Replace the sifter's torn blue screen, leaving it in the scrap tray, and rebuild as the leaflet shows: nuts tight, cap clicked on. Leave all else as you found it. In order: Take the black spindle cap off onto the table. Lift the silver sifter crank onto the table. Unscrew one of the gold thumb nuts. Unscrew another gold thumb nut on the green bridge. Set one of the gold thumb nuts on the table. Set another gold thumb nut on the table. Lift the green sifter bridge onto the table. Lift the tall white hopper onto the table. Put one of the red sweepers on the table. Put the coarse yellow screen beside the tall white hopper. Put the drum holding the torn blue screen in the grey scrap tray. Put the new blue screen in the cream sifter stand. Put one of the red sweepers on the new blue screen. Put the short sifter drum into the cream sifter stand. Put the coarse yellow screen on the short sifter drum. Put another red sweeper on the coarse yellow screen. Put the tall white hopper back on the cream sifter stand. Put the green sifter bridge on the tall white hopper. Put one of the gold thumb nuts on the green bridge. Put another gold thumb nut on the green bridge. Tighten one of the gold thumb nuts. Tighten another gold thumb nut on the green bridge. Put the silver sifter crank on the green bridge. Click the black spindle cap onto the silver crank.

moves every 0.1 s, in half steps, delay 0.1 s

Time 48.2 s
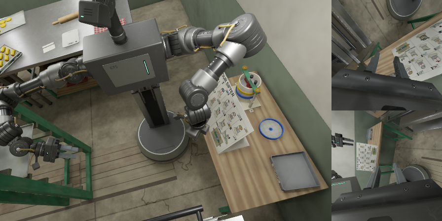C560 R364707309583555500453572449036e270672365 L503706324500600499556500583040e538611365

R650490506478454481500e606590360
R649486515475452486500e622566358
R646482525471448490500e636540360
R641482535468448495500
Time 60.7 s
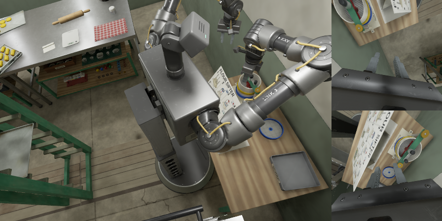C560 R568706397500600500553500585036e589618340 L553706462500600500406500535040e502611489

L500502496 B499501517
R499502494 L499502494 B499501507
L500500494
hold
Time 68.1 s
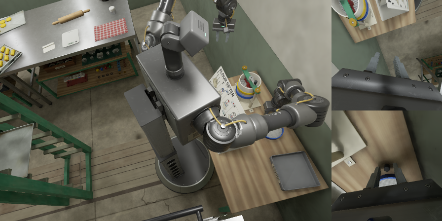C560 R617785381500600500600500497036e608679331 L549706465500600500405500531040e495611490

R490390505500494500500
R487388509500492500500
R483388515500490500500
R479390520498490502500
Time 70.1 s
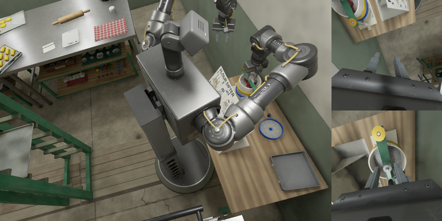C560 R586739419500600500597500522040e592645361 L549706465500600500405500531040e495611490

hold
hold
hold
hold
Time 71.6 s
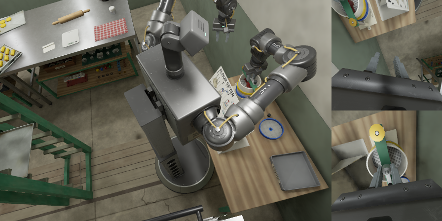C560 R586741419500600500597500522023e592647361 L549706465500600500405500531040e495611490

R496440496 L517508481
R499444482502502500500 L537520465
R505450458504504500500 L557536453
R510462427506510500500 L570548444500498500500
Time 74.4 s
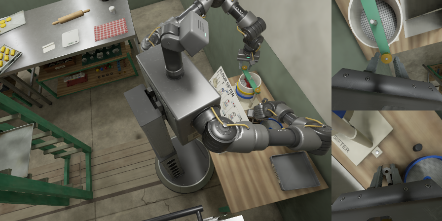C560 R593788379510594531596500471030e609690307 L582741440500600500404500529040e535638467

hold
R496488500
R496464500498500500500e507470513
R496434502494500500500e514444521
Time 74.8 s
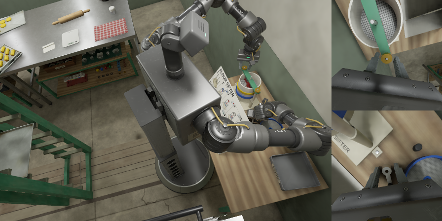C560 R593787379510594532596500471040e609690307 L582741439500600500404500529040e535638467

R496408504490502503500e514426531
R494392506488502505500e513412535
R495384508484502505500e508400548
R493382513482502505500e504396554
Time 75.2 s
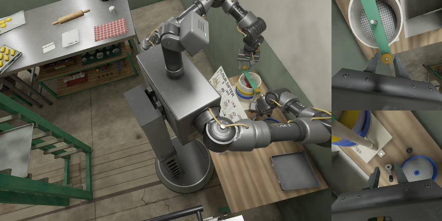C560 R593769379508596526595501470040e611676311 L582741440500600500404500529040e535638467

R493384517480502506500e495400559
R494386523480502506500e488406557
R492386529481502508500e482410558
R491390537481504508500e477412560
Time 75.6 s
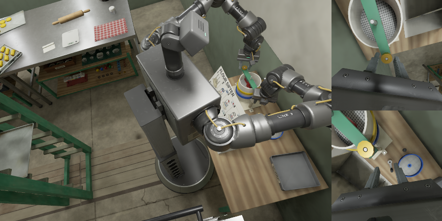C560 R593746383505599515595500469040e611656320 L582741440500600500404500529040e535638467

R491400545482504505500e467414569
R490420551486502503500e462422573
R492454551490500503500e467452567
R493496543492500503500
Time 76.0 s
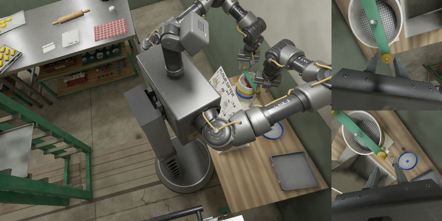C560 R592728392501600504594500467040e605639332 L582741440500600500404500529040e535638467

R494540529494500502500
R495564516496500500500 L498502498
R498566506498502500500
R498552500
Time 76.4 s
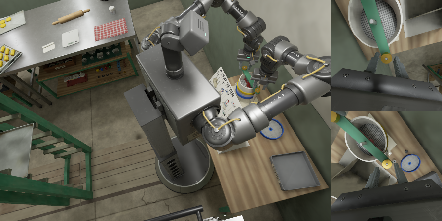C560 R591736398500600500594500467040e602641341 L582741440500600500404500529040e535638467

R496530498
R494514498
R496506498
hold
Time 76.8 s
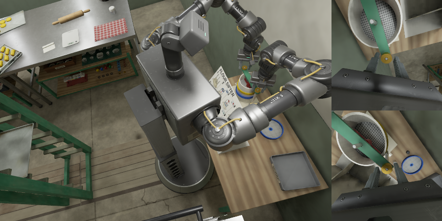C560 R591741398500600500594500466040e603646343 L582741440500600500404500529040e535637467

hold
hold
L498502498
R496500500500500500460 L498502496500500500460
hold
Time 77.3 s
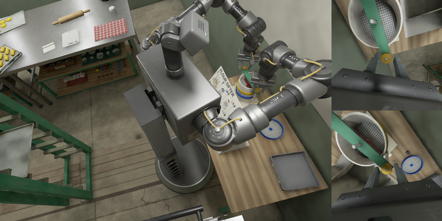C560 R591741398500600500594500466040e603646343 L582741440500600500404500529040e535638467

hold
R498502498
hold
hold
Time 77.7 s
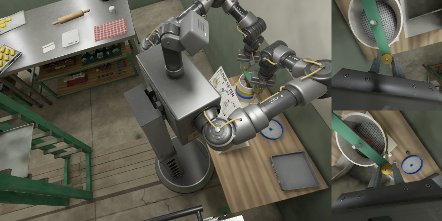C560 R591741398500600500594500466029e603646343 L582741439500600500404500529028e535638467

R496502498500492500500 L496502498500492500500
R496502498500454500500 L496502498500454500500
R496502498500412500500e491482511 L498502498500412500500
R496502500500386500500 L498502500500386500500
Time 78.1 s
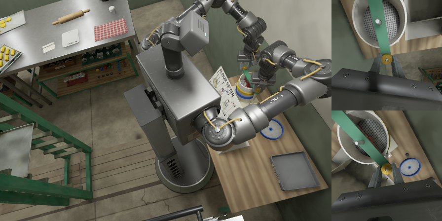C560 R591741398500600500599500485027e603646343 L582741439500600500400500510027e535638468

R496500500500380500500 L498502500500378500500e503528508
R496500500500378500500 L496502500500378500500
R496500500500378500500 L496502500500380500500
R496500498500380500500e487480515 L496502500500380498500
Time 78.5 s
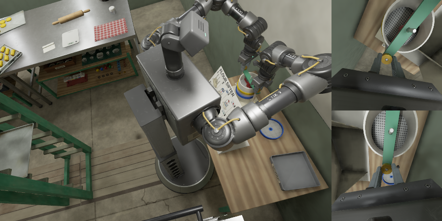C560 R591741398500600500579500561027e601640344 L582741439500600500424500434027e535643470

R496500498500380500500 L496502500500378498500
R496500498500378498500 L496502498500378500500
R496500498500378498500 L496502498500380500500e506514496
R496500498500380500500 L496502498500380500500e504504496
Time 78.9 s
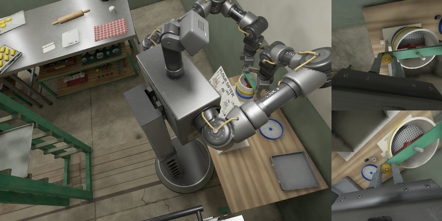C560 R592741398500600500509500600027e599636346 L582741439500600500496500400027e535649473

R496500498500380500500e495500508 L496502498500378500500e505498492
R496500498500380500500e502510502 L496502498500378500500
R496500498500378500500e504512502 L496502498500378500500e506506494
R496500498500378500500 L496500498500378500500
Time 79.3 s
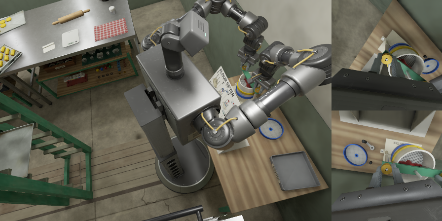C560 R592741398500600500434500575027e597633347 L582741439500600500571500429027e535648473

R496500498500378500500e500508504 L496500498500380500500e507500489
R496500498500378500500 L496500498500380500500
R496500498500380500500e504514502 L496500498500380500500e505498490
R496500498500380500500 L496500498500378500500
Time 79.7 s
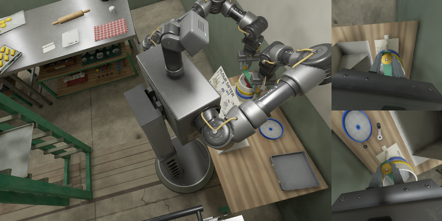C560 R591741398500600500400500502027e597633347 L582741439500600500600500503027e535648473

R496500498500378500500e504514502 L498500498500378500500e507502491
R496500498500378500500 L498500498500378500500e507506491
R496500498500378500500e504514502 L498500498500378500500e507500489
R496500498500378500500 L498500498500378500500e506506494
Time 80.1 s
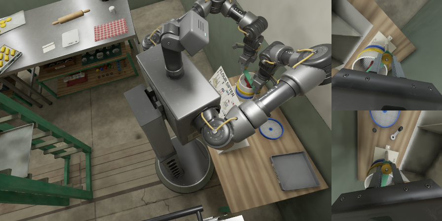C560 R591741398500600500430500428027e597633347 L582741439500600500566500575027e535648473

R496500498500380500500 L498500498500378500500e506510494
R496500498500380500500 L498500498500378500500e506506494
R496500498500386500510 L498500498500386498510
R496500498500422500509 L498500498500424498509
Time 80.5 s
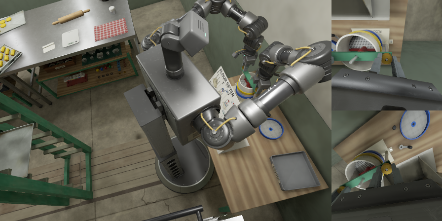C560 R591741398500600500504500400027e596631348 L582741439500600500490500599027e535648473

L498500498500466500500
hold
R498500498500508500500 L496502498500508500500
R498502498500546500500 L496502498500546500500e505492490
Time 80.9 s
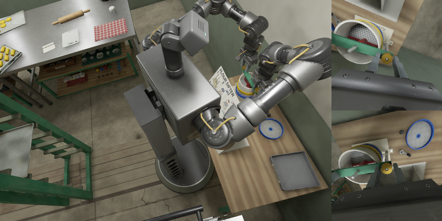C560 R591741398500600500528500404036e594629349 L582741439500600500467500594036e535650473

R498502500500590500500 L496502500500588500500
R498502500500616498500 L498500500500616500500
R498500498500622500500 L496500498500622500500e507476481
R498500498500622500500 L498500498500622500500
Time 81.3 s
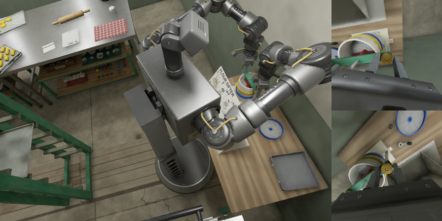C560 R591741398500600500469500405036e596632348 L582741439500600500525500597036e535647472

R498502498500622500500 L496500498500622500500
R496502498500622500500 L496502498500622500500
R496502498500624500500 L496502500500624500500e508480477
R496500500500624500500 L496500500500624500500
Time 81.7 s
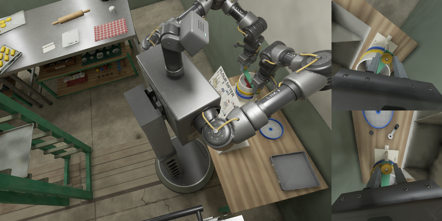C560 R591741398500600500409500458036e600638345 L582741439500600500588500547036e535641469

R498502500500622498500 L496500498500622500500e507490483
R496502498500622500500 L496500498500622500500
R496502498500622500500e506526500 L496502498500622500500e506508496
R496500498500622500500 L498500500500622500500
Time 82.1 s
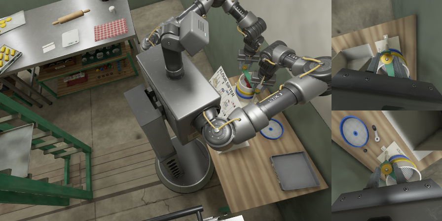C560 R591741398500600500408500539036e602643343 L582741439500600500594500466036e535637467

R498500498500624500500 L498502498500624500500e504514500
R496502498500622500500 L496500500500622500500
R496502498500622500500e500512506 L496502498500622500500e504512498
R496500498498622500500 L496500500500622500500e506510498
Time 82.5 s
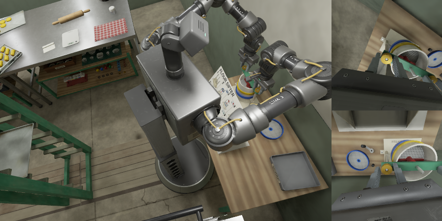C560 R591741398500600501467499594036e604647342 L582741439500600500538500408036e535637466

R496500500500622500500e497498508 L496502498500622500500
R496502500500622500500e496502506 L496500500500622500500e506508496
R498502498500622500500 L498500498500622500500
R498500498500624500500e498504506 L498502498498622500500e504516502
